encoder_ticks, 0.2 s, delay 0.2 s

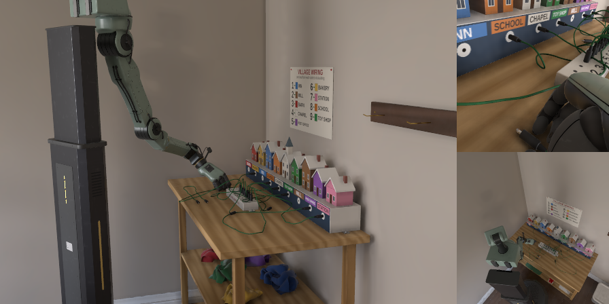R joints -13 20 51 -48 -70 139, 655 -32 -2, 46 -7 -88, -16 -99 0, 12, tips 22 34 128, 23 78 131, 8 53 89, -13 48 80. Torso joints 794. Base. Camera -1096 -1793 613, 70 69 -17, 70 -71 -2
1900,2277,2623,1502,1255,3628,12,22,34,128,23,78,131,8,53,89,-13,48,80,794,0,0,2048

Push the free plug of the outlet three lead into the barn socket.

1900,2279,2616,1501,1257,3630,4,22,37,129,24,70,131,8,52,89,-13,49,79,794,0,0,2048
